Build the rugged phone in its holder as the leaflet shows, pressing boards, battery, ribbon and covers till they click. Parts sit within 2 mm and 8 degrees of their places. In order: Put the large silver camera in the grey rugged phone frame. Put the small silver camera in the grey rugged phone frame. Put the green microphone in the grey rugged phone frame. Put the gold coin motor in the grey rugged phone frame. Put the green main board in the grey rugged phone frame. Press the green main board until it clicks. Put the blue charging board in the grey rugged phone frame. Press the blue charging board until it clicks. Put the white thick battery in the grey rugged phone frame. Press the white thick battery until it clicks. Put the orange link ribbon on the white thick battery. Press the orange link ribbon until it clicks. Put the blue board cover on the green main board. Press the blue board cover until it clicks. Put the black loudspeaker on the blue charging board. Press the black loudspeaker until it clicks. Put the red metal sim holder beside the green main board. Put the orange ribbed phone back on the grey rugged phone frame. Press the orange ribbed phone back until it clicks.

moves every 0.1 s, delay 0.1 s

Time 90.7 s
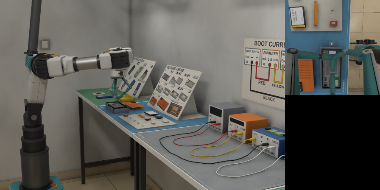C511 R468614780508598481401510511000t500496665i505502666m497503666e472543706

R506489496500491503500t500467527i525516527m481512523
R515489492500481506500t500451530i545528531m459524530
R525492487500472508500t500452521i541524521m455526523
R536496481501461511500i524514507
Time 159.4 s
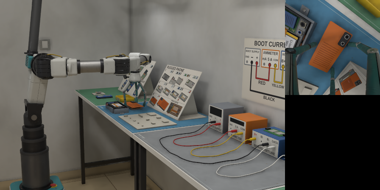C511 R491625819500600500591500541120t500434700i557533700m443533700e472553732

R498499501
hold
Rt500502500i498499500m502499500
Rt500508500i493496500m506496500
Rt500512500i490494500m510494500
Rt500502500i498499500m502499500
Rt500505500i494496500m506496500
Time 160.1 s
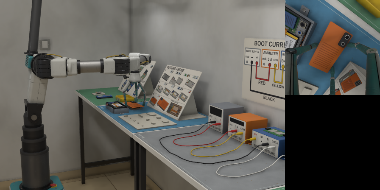C511 R491625819500600500591500541109t500439700i552531700m447531700e472553732

Rt500509500i489492500m510492500
Rt500512500i487490500m513491500
R499496501t500515499i487490499m513490499
R499492501t500517499i491490499m509490499
R499488501t500515499i493489499m505490499
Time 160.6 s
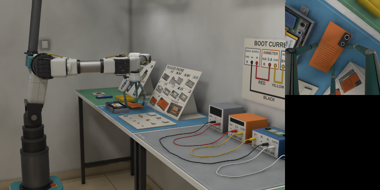C511 R491625819500600500591500541100t500439699i546530700m455529700e472553732

R498485500t500514500i495488500m504489500
R498485500
R498487500i496487500m503489500
R499491500
